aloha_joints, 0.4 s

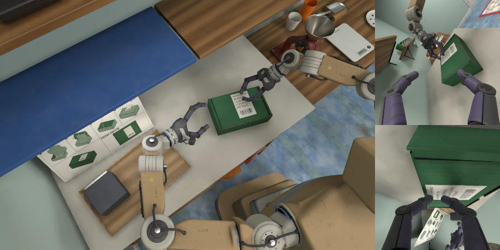R joints 111 -5 -123 49 -23 47 2, 534 74 940, 3 64 -77, -100 5 0, 15, tips 0 -17 147, 0 15 147. L joints 112 74 -118 94 -8 52 110, 466 286 1016, 30 -92 -24, -57 3 -82, 79, tips 0 48 146, 0 -48 146. Torso joints 398. Base. Camera 126 478 1874, 36 -13 -93, -34 -94 0
[1.955, 1.300, -2.060, 1.645, -0.131, 0.912, 1.927, 0.63, 0.000, 0.048, 0.146, 0.000, -0.048, 0.146, 1.930, -0.085, -2.138, 0.848, -0.408, 0.823, 0.031, 0.12, 0.000, -0.017, 0.147, 0.000, 0.015, 0.147, 0.398, 0.000, 0.000, 0.000]

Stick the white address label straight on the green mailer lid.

[1.952, 1.299, -2.059, 1.641, -0.128, 0.915, 1.928, 0.63, 0.000, 0.048, 0.146, 0.000, -0.048, 0.146, 1.909, -0.055, -2.151, 0.861, -0.398, 0.820, 0.004, 0.11, 0.000, -0.016, 0.146, 0.000, 0.015, 0.147, 0.398, 0.000, 0.000, 0.000]
